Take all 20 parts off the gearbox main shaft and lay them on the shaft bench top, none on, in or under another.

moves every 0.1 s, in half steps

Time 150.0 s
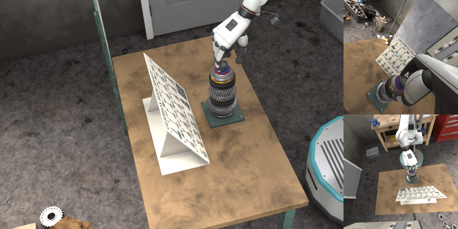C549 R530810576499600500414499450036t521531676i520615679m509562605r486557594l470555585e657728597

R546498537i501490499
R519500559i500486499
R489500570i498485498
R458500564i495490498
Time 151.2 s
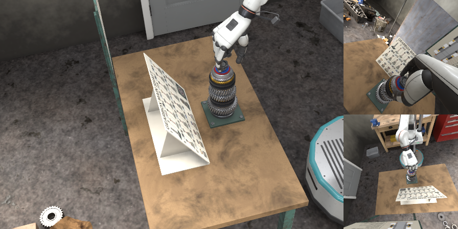C549 R530810576500600500414500449035t521531676i521613678m509562605r486557594l470555585e657728597

R543500538i501491500
R517498560i499490500
R488498568i498493499
R458500560i496501500
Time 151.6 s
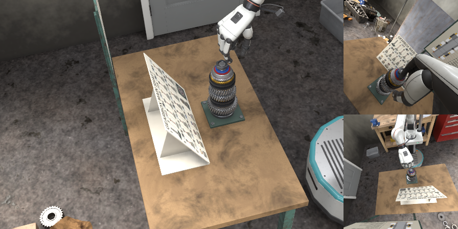C549 R532809587499600500414499449025t521531676i523593677m509562605r486557594l470555585e661726600

R445502524i497509501
R447502488i497512502
R460502458i498514502
R487502440i499512501
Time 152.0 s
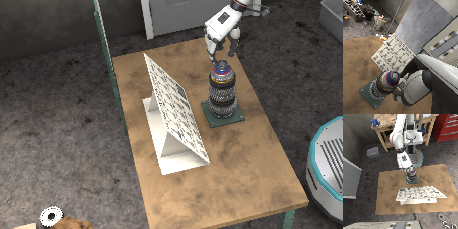C549 R522810584500600499413500450032t521531676i519608679m509562605r486557594l470555585e651731601

R515502439
R540496461
R546498480i501497499
R501498502i501494499
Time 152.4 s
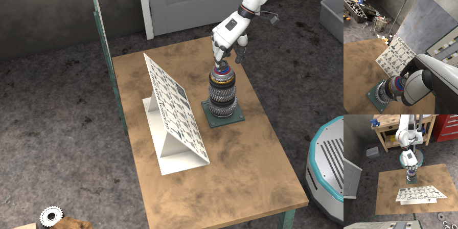C549 R528810575500600500414500450034t521531676i521611678m509562605r486557594l470555585e656728597

R450500515i501492499
R450502515i501492500
hold
R503496501i500497500
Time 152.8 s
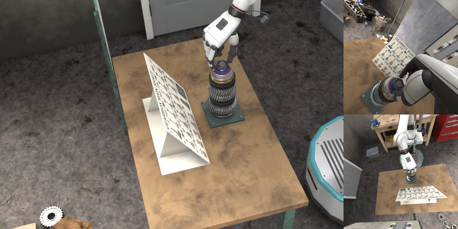C549 R520810577500600500414500450030t521531676i522603678m509562605r486557594l470555585e649733598

hold
R501500502t500501500i500498500
Rt500504500i500496500
Ri500496500
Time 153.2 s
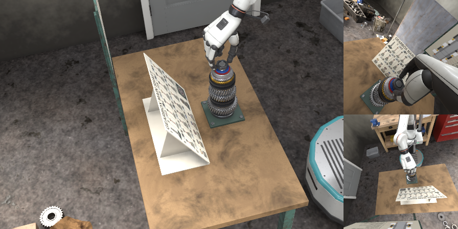C549 R520810578500600500414500450027t521533676i522600678m509562605r486557594l470555585e649733598

Ri500496500
Rt500501500i500498500
Rt501506499i501493499m500500498r500500497l501500498
Rt501512497i501488497m500499495r500500496l501501496
Rt501514497i501486497r500500496
Rt501515497i501486497m500500495r500500496l501501496
